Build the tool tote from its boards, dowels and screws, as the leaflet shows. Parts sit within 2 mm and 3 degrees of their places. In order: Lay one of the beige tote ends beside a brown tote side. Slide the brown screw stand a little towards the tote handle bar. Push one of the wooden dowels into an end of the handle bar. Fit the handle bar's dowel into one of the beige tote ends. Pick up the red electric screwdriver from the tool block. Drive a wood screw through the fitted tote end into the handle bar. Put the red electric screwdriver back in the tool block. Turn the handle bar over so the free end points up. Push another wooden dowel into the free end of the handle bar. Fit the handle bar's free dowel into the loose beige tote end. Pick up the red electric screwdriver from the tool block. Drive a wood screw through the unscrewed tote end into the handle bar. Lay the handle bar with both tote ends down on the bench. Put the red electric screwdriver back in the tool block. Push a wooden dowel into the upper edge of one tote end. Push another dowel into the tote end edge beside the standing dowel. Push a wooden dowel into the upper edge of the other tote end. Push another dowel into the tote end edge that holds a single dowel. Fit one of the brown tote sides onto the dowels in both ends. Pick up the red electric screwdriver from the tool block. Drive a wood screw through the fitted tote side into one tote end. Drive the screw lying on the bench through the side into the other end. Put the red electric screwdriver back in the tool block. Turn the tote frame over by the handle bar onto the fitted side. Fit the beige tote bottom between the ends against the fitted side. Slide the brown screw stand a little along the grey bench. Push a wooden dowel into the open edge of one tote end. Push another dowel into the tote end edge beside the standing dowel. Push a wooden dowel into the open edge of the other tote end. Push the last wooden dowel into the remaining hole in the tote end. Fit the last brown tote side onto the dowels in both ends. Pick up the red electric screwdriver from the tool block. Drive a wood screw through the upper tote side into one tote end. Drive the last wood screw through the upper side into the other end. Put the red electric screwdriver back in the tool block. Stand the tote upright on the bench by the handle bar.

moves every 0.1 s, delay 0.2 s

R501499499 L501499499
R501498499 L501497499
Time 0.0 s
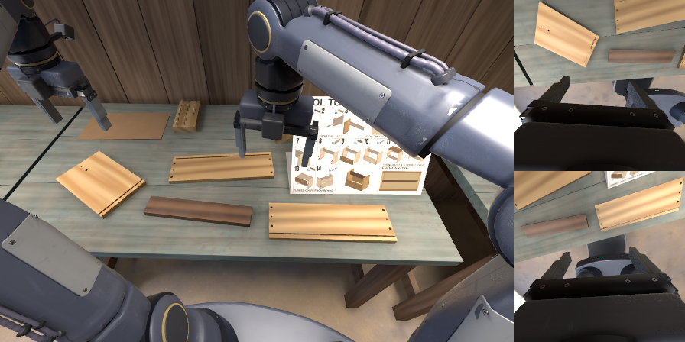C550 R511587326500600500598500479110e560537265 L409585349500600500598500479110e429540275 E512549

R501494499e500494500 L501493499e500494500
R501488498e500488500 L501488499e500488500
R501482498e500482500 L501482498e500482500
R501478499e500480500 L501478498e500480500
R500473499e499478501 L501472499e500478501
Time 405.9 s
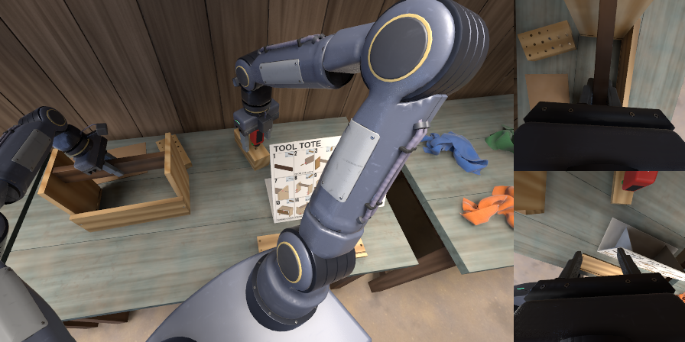C556 R503635358500600500580500561066e547537305 L397660352534594507520501402020e394590272 E462556

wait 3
L502496491504500501500
L503493482509500502500
L504491475512501503500
L505492473512501503500
L505493469514501503500
L506494465516500504500
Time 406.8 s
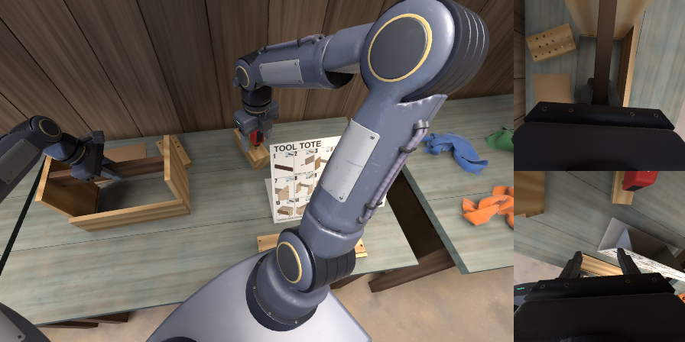C556 R503635358500600500580500561066e547537305 L398658346531593518519512403020e388581260 E462556

L507496461518500504500
L507498461518501504500
L507501463517501503500
L507504465516501503500
L507507465517501503500
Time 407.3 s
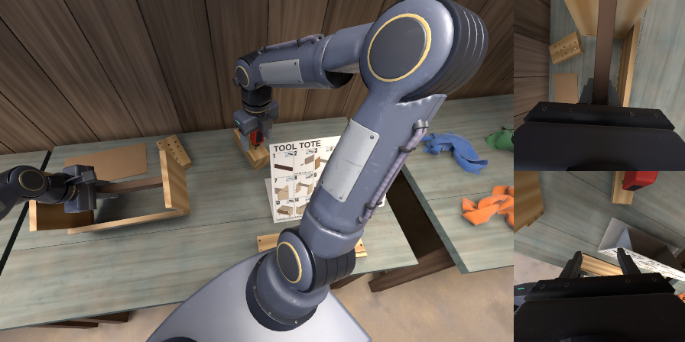C556 R503635359500600500580500561066e546537306 L402655327524583550517547414020e382566228 E462556

L507510463519501504500
L506513467518501503500
L505514475516501503500
L504516486516500503500
L502519496517499503500
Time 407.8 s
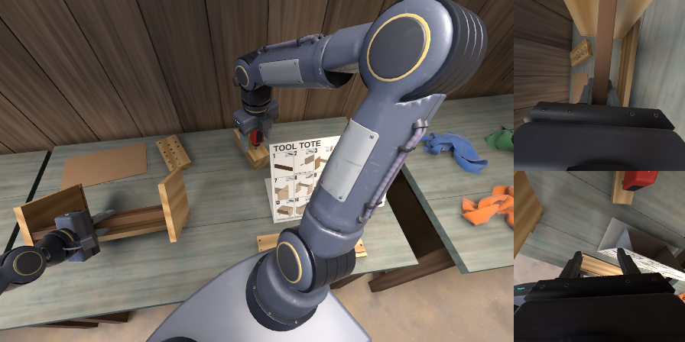C556 R503635359500600500580500561066e546537306 L405659309520562576512575435020e376574205 E462556

L500520505516500503500
L498520512515500503500e484558495
L497524519516500503500e489570500
Re501500500 L496528522519500504500e496583497
L496532518520499504500e505584496
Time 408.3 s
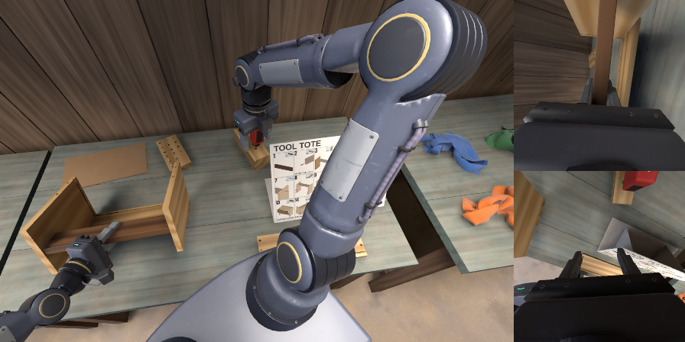C556 R503635359500600500580500561066e547537306 L405669310517535592507593464020e367608198 E462556

L496532510518498504500e510565503
L499526502514498503500
L500519498511499502500
L500511496508499502500
L501507496506499502500
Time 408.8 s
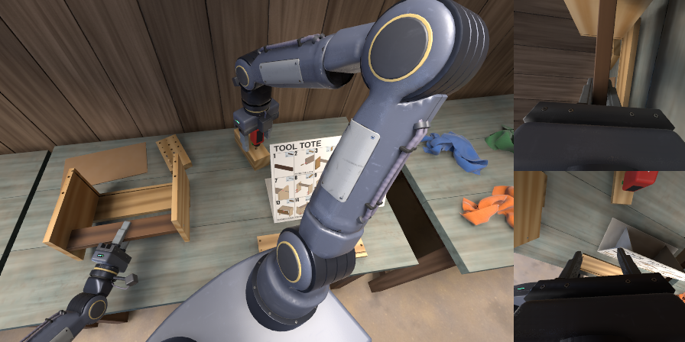C556 R503635359500600500580500561066e547537306 L404685316516500599500600500020e371641199 E462556

L501505497503499501500
hold
hold
hold
hold
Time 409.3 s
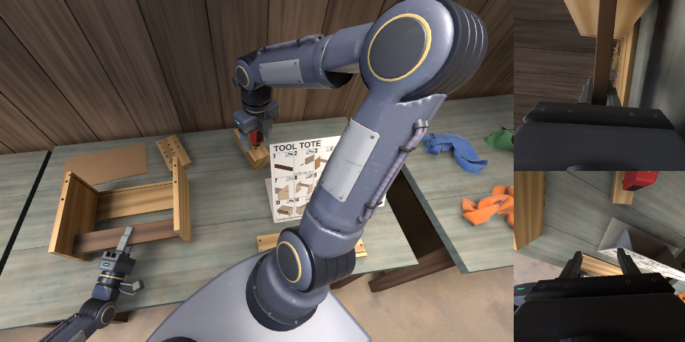C556 R503635359500600500580500561066e547537306 L404687315516492598499600509020e372644200 E462556

L501499500500500500500
hold
hold
hold
L501499499
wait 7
L501499499500500500525
hold
hold
hold
hold
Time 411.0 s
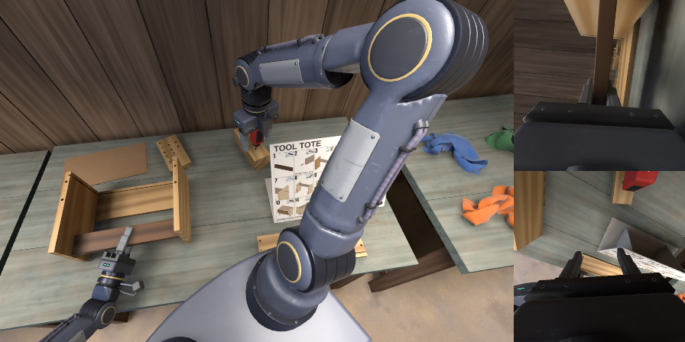C556 R503635359500600500580500561066e547537306 L404687314516491598498600509020e372644199 E462556

hold
hold
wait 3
L500500500499500500500
L500500500498499500500
L501499500
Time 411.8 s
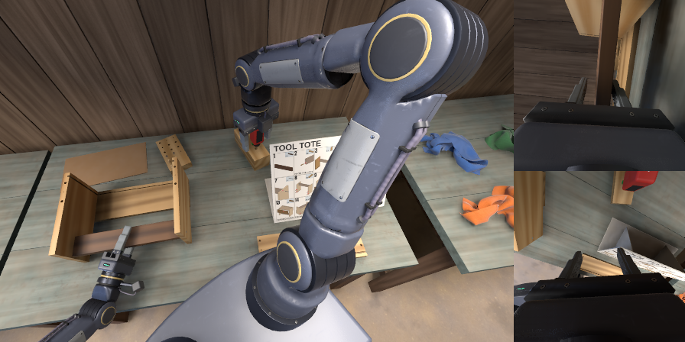C556 R503635359500600500580500561066e547537306 L404687314516492598499600508045e372644199 E462556

L501499500500500500500
hold
R500499500500499500500 L501500498
R493498502500494500500 L499501490
R484497504500488500500 L497502480
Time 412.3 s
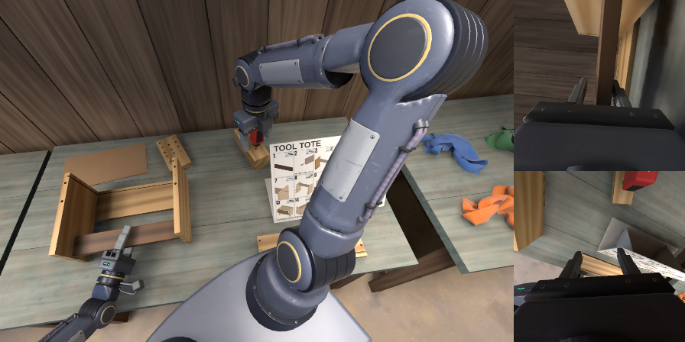C556 R503635359500600500579500561066e547537306 L404687314515493599499600507045e372644199 E462556

R477498506500485500500 L495502472
R473500507500483500500 L496502468
R464502511500479500500 L495502467499500501500
R455506514500476500500 L495502467496500501500
R447511516500474501500 L492503471488499502500
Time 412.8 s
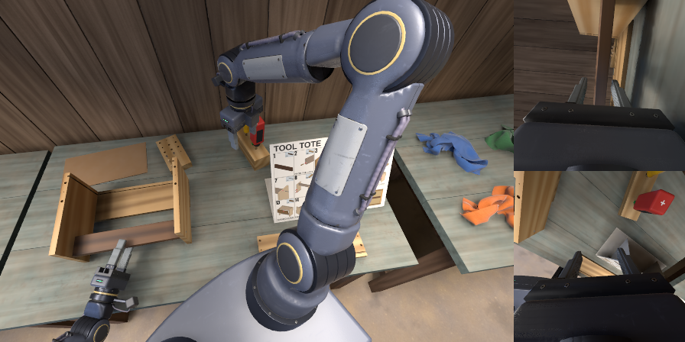C556 R490634363500600500559500581066e540540315 L402689300515494599498600506045e372638190 E462556

R443516517500473501500 L489503474480498504500
R445518517501474500500 L484504473473496505500e500446478
R450518515501477500500 L478503470469495506500e504441482
R459516512500481501500 L471500467468494506500
R466515511500483501500 L466498466468493506500
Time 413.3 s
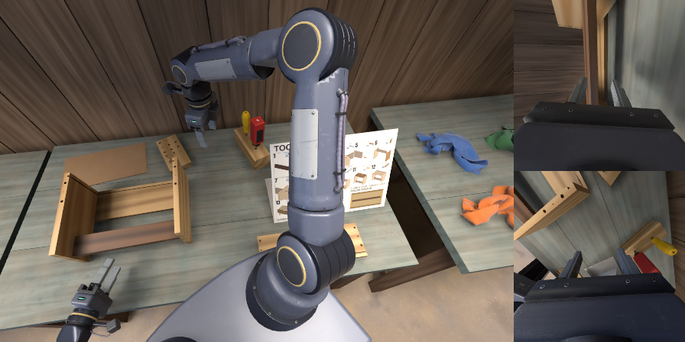C556 R461643371501600500516500599066e522553333 L394691285509533594492594468045e373614179 E462556

R462518512501481501500 L460494465468491506500
R455523515501478501500 L454488467469490506500
R449529516500476501500 L447481470470487506500
R449532516500475500500 L445476475473485505500
R453533515501474501500 L445470483475483505500
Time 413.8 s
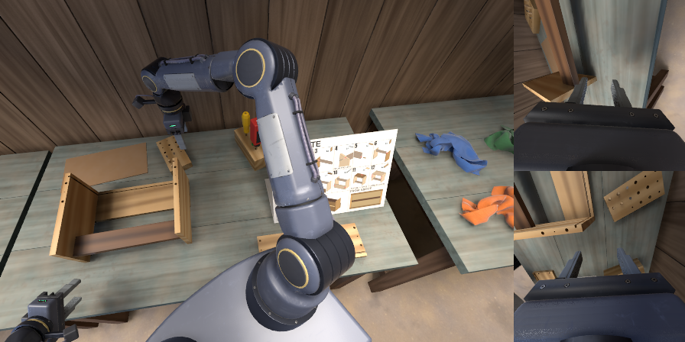C556 R439655379500600499478501598066e503570342 L372687268490579561494561421045e379573193 E462556

R460531513501475501500 L448467491478483504500
R471525509501481501500 L456467499482485503500
R482517505501487501500 L466472504487486502500
R491508503501493501500 L472473512489487501500
L474472519490486500500
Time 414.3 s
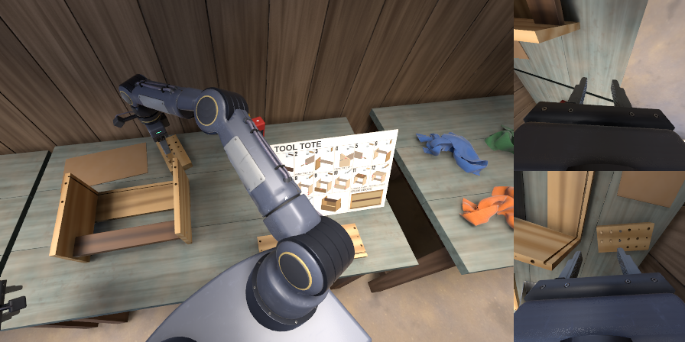C556 R419669384500600499443501582066e484594342 L348672263474593524517529406045e394552218 E462556

L477471531491485498500
R502499500500500500500 L481471541492484496500
L488475550493485495500
L494479556496487494500
L501485558498489493500
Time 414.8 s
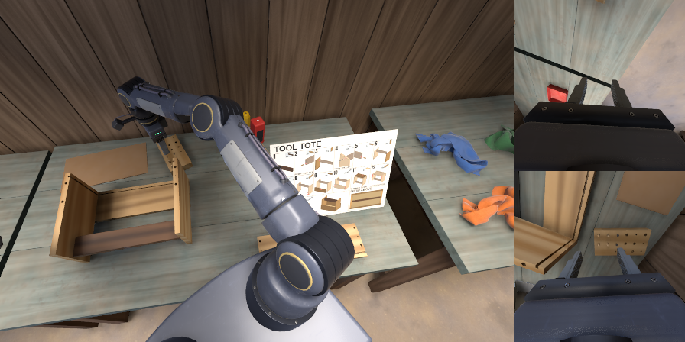C556 R418670385500600500441500581066e482595342 L337658281476597502543512411045e395554235 E462556

L506489559499491492500
L510493560501494492500
L512496560502496492500
L513499556502497492500
L513501550502498492500
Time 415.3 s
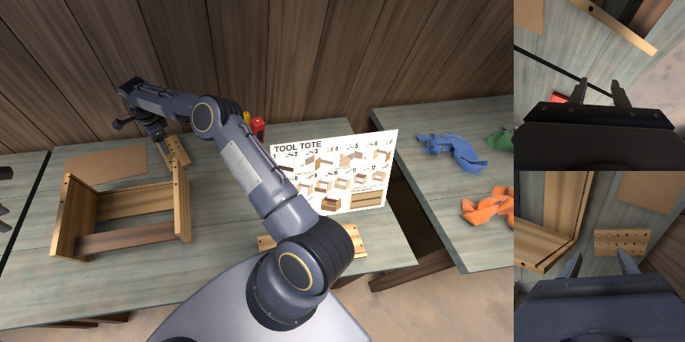C556 R419670384500600500441500581066e483595341 L339653313490600498557504418045e392569255 E462556

L510501537502499494500
L507500524502500496500
L504499511
L502499503
hold
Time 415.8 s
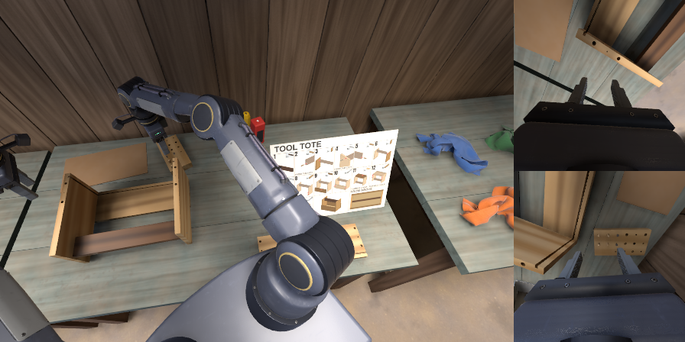C557 R419670384500600500441500581066e483595341 L344653330501600500559500419045e393587268 E462556

hold
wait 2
R502499499 L502499498
L502499497
R502499500
hold
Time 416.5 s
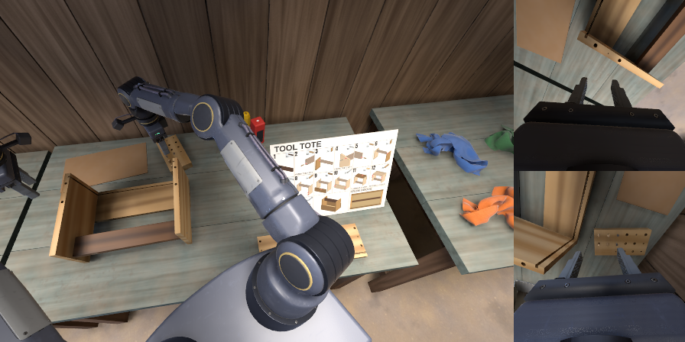C556 R419670384500600500441500581066e483595341 L344653330500600501559500419045e393587268 E462556

hold
hold
B501502499
B504508494
B510517488
B516527481
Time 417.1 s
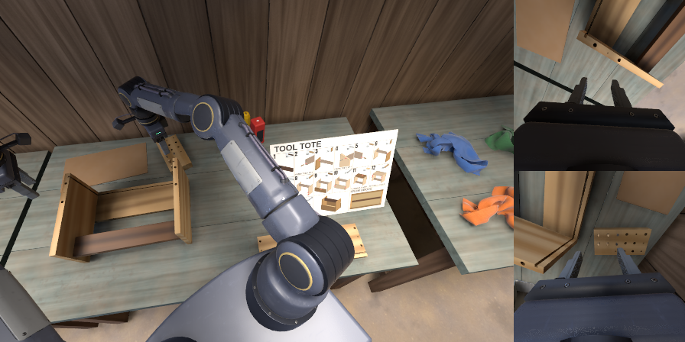C556 R419670385500600500441500581066e482595341 L344653330500600500559500419045e391587268 E462556

B521537476
B526545470
B529549466
B531553463
B534557460
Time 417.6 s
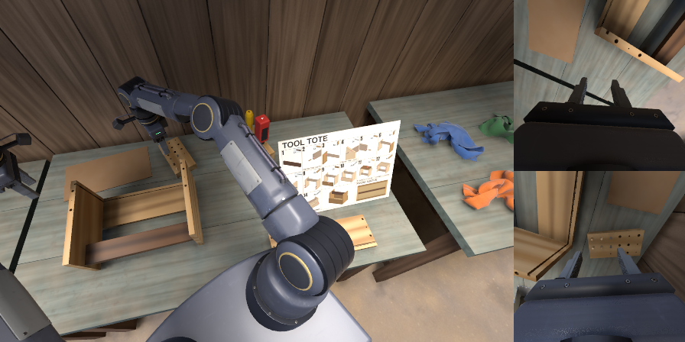C556 R419670385500600500441500581066e481595341 L344653330500600500559500419045e390587270 E462556

B535557460
B534557461
B533556461
B530551464
B527546468
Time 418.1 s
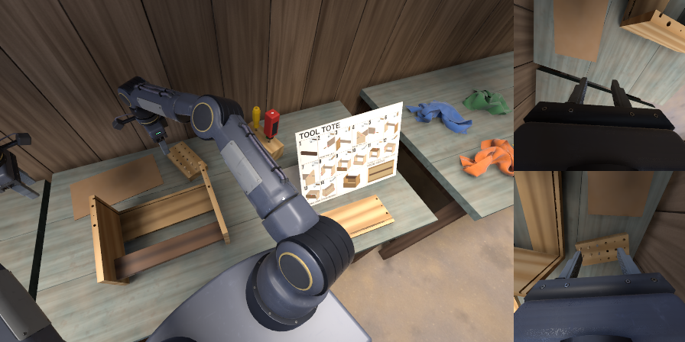C557 R419670385500600500441500581066e481595341 L344653330500600500559500419045e390587269 E462556

B523539474
B517530480
R503499499 B512521485
B506511492
hold
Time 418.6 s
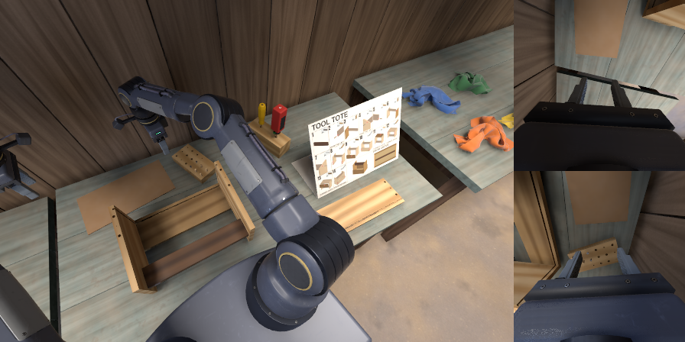C556 R419670385500600500441500581066e484595341 L345653330501600500559500419045e393586268 E463556

hold
hold
hold
hold
hold
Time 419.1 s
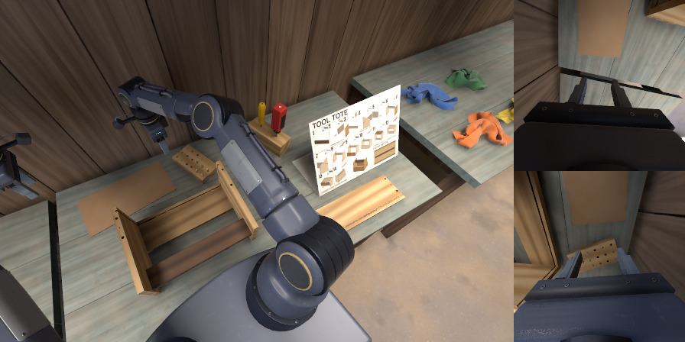C556 R419670385500600500441500581066e483595341 L344653330500600501559500419045e392587268 E462556

hold
R501500499 L502500499
R501504499e498509499 L501504499e500509502
R501512499e498516499 L501512499e500517502
R502520499e498523500 L501520498e500523502
R501524499e498526500 L502525498e499526502
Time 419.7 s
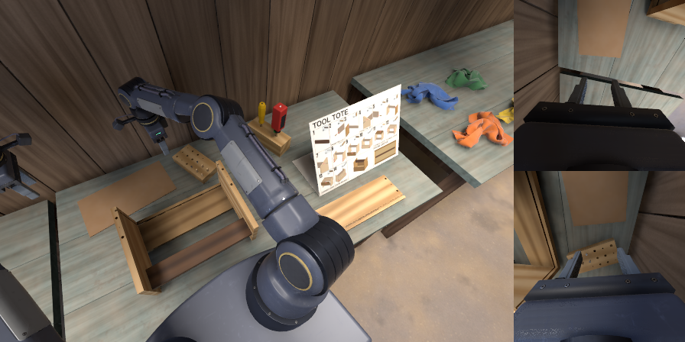C556 R419671385500600500441500581066e483595342 L344654330500600501559500419045e392587268 E462556

R501525499e498527500 L502525499e499527501
R501522499e498525500 L501522499e500526502
R502519499e498523500 L501518499e500524502
R502519499e498524499 L502519499e500524502
R501520499e498525499 L502520499e500525502
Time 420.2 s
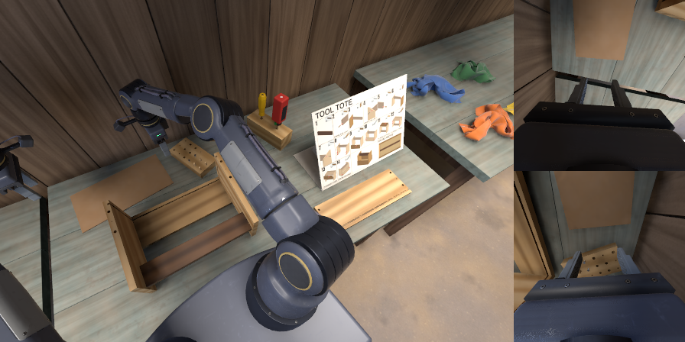C556 R419672384500600500441500581066e483596342 L344655330500600500559500419045e392587268 E462556

R501516499e498522499 L501516499e500524502
R501510499e499517499 L501510499e501520502
Le501512502
hold
hold
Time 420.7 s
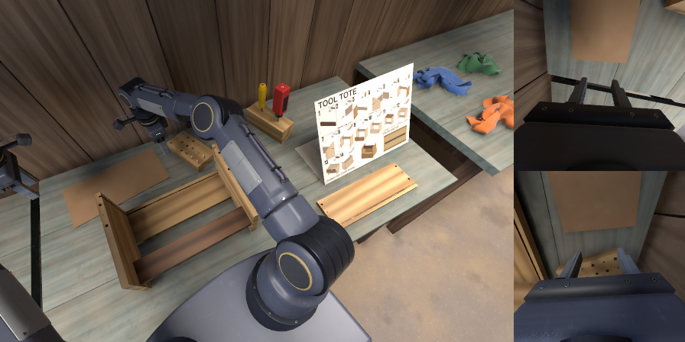C557 R419670385500600500441500581066e483595341 L344653330500600501559500419045e393587268 E462556

hold
hold
R497508497500500500534 L500511497500500500527
R493515495 L499524496500500500540
R494519495 L498532496500499500540
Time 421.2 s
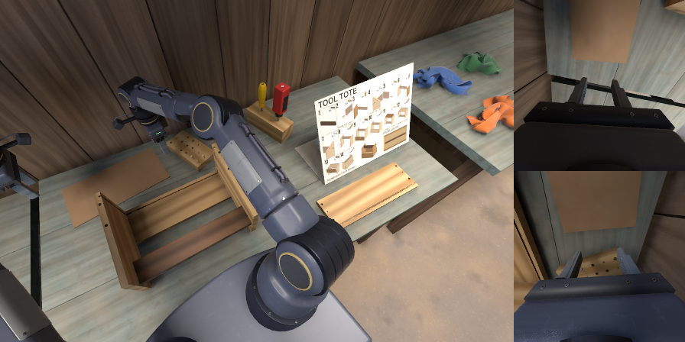C556 R418671384500600500441500581066e482596341 L344655330500600501559500419045e392587268 E462556

R498516497 L498531497500499500540
R501510499 L499532497500500500540
L499532497500500501527
L499528497
L500521498
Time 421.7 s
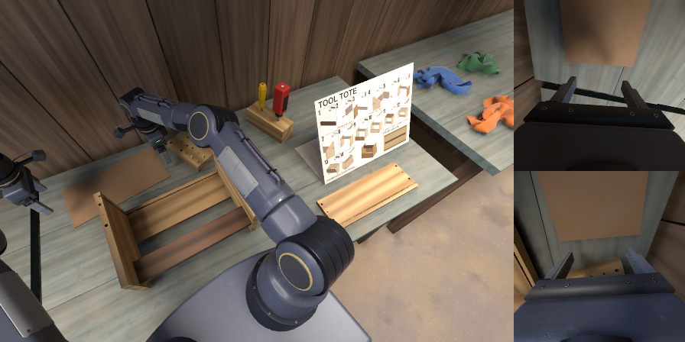C556 R416678383500600500441501581100e480601341 L342672329500600500559500419085e390594269 E462556

L501511499500500500500
L501503499
L501499499
hold
hold
hold
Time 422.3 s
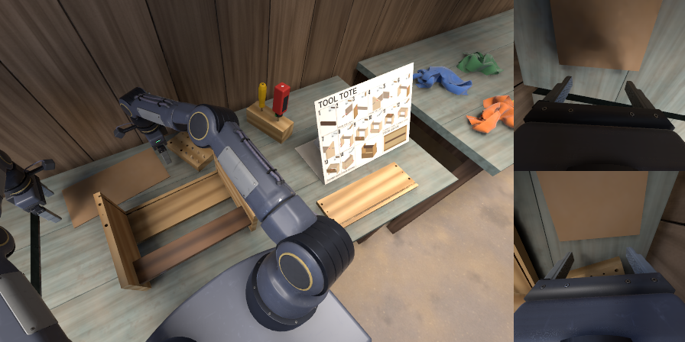C556 R416678383500600500441500581100e480601341 L342678329500600500559500419100e389598269 E462556

R501508499 L502508499
R501517498501500500500 L502516499
R501519498 L501519499
R501514499 L501514499
R501510499 L502510499
R501507499 L501506499
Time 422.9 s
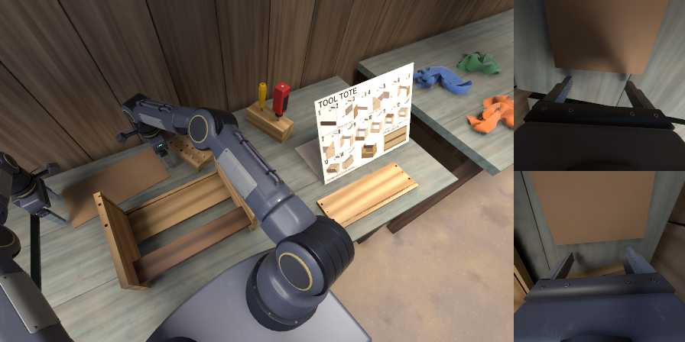C556 R416685383500600500441500581100e479604341 L342685329500600500559500419100e389602270 E462556

R500504499 L502504499
R499503498 L503503500
R497502495 L506501503
R494502492 L509501505
R492502491 L510501505
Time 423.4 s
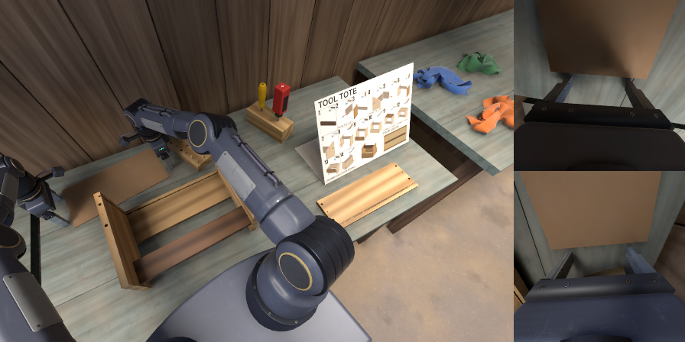C556 R416688383500600501441500581100e478607340 L342688329500600500559500420100e389604271 E462556

R492502492500499501500 L509501505
R493502493 L508501504
hold
hold
R493496493 L508495504
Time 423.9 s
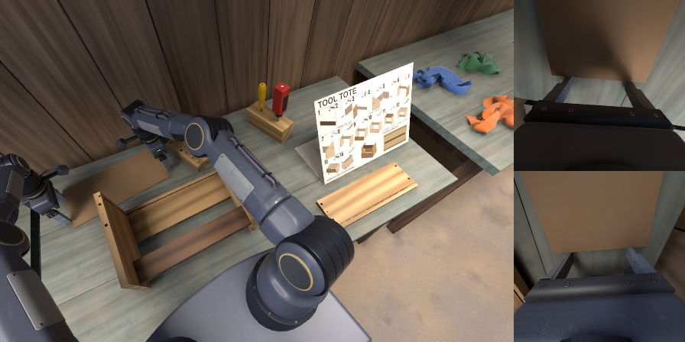C556 R414688382502600502441500580100e476607339 L344688330498600499560500420100e390603272 E462556

R493491493 L508490504
R494487493 L508487505
R495487493 L509487504
R494491493 L509491504
hold
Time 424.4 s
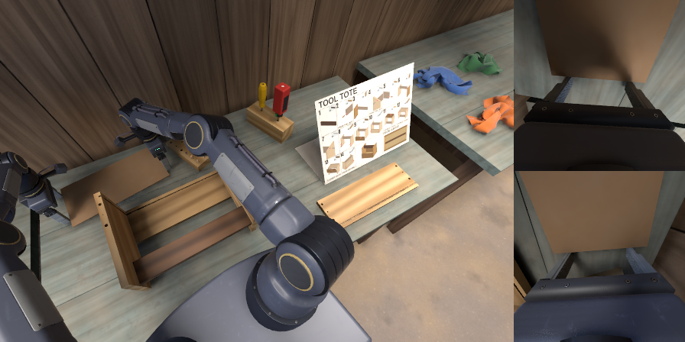C556 R414685382502600502441500580100e477604339 L344684330498600499559500420100e391600271 E462556

hold
hold
R495486493 L509487505
R495474493 L509475505
R494466493 L509466504
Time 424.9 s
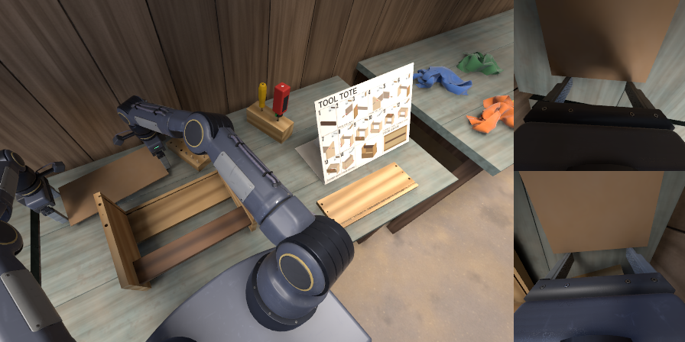C557 R414682382502600502440500580100e477603339 L344682330498600499560500420100e391599271 E462556

R494465493 L509465504
R494463493 L509463505
R494463493 L509463505
R494463493 L509464505
R494462493 L509463505
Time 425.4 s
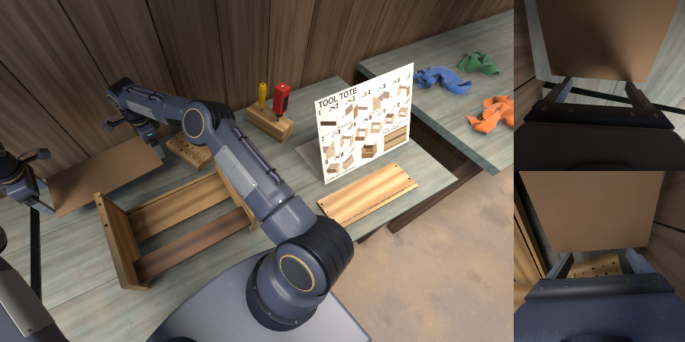C556 R414665382502600502440500580100e478594338 L344664330498600499560500420100e392590269 E462556

R494463493 L509463504
R494463493 L509463504
R496462492 L510463504
R498464491 L512464503
R504466487 L518465499
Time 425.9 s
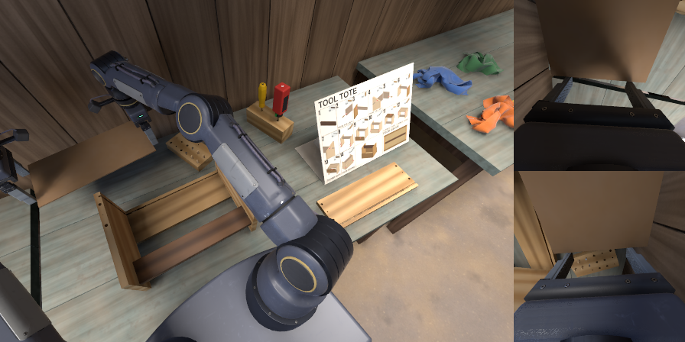C556 R414646382502600502441500580100e478588335 L344646330498600499559500420100e394584269 E462556

R512469482499501503500 L526470494502501498500
R521477476e540458505 L534478490503501498500
R528486472500501503500e546459504 L540487487503502498500
R532492469500502503500 L544493485503502499500
R536495467500502504500 L548495482503502499500
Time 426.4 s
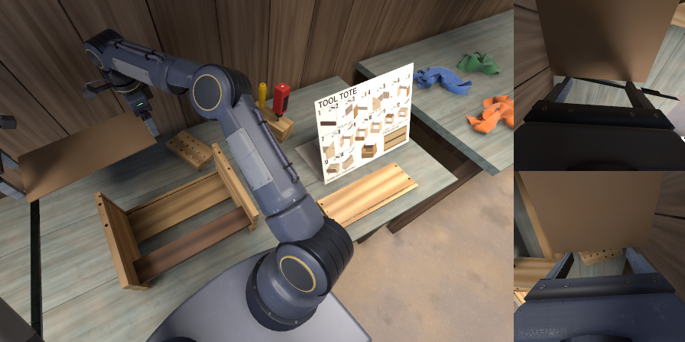C556 R425634375501600503442498581100e493569336 L354634324497600500558502419100e398565259 E462556

R538497465500502504500 L550497481503502498500
R539497465 L550498480503502498500
R539497465500502503500 L550498480503502499500
R539498464500502503500 L551497480503503499500
R539498464500502503500 L551498480
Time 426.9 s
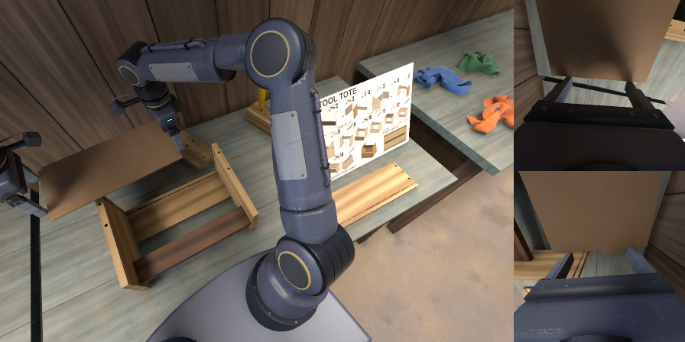C556 R447633361499600506444494583100e518551330 L375634312495600503556505417100e407547243 E462556

R539497465500502504500 L552498480503502498500
R538497465 L551498480504502499500
R539498464500501504500 L552498479504502499500
R539498465500502503500 L551497480503503498500
R539498465500502503500 L552498480503503498500
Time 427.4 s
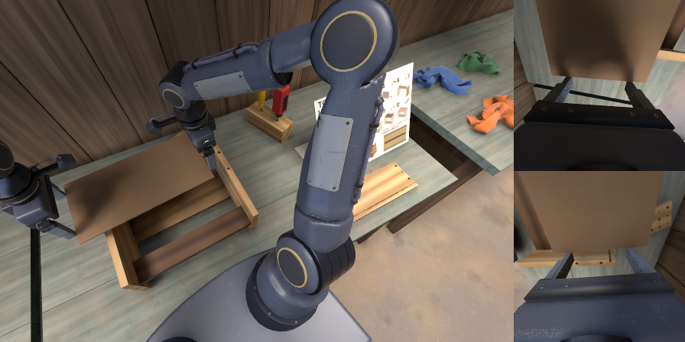C556 R471633346497600509447491584100e538540314 L397633299493600506553509416100e416538228 E462556

R533501468500501504500 L547502482503502498500
R526508473 L540507486503502498500
R515514481499500503500 L529513492
R503517489 L518517500
R495514494 L511514503
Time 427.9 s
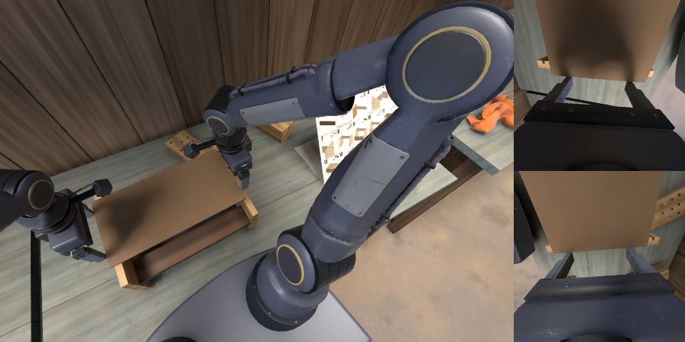C556 R490637334497599511450489586100e550535298 L414637290492599508550511414100e421535220 E462556

L508506504
R492500494
hold
hold
hold
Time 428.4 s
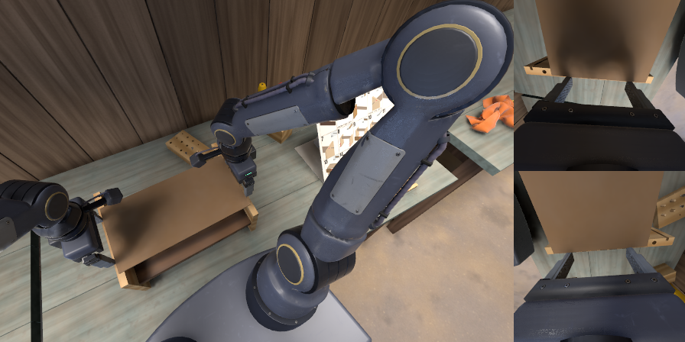C556 R491641333497599511450489586100e549536300 L415641289492599507550510414100e420535222 E462556

R492503497 L508503506
R492508498 L508507507
R492508497 L508508507
R493506496 L508505506
L509502505
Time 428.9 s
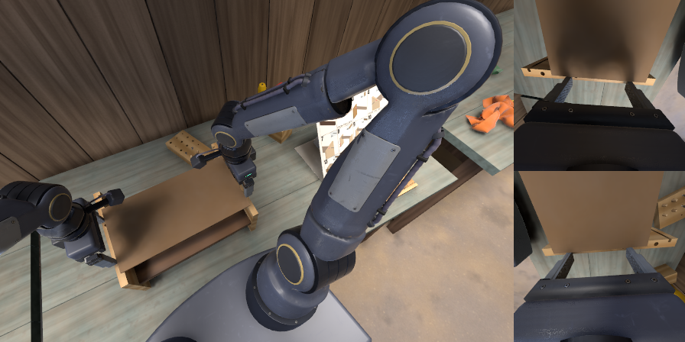C556 R491644334497599511450489586100e548536302 L415644290492599507550510414100e420536225 E462556

hold
R493500495
hold
L508499504
R497498497 L505497502
R501497499 L501496499
R504494501 L498493497
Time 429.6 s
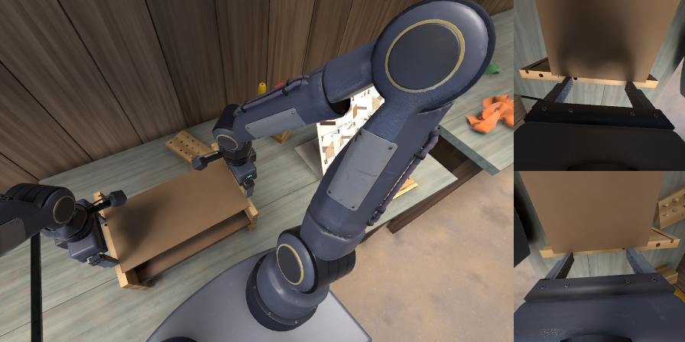C556 R491645334497599511450488586100e547536303 L415645290492599508550511414100e420536225 E462556

R506492501 L495491495
R505494501500500501500 L496494496
hold
hold
R500499499 L500499499
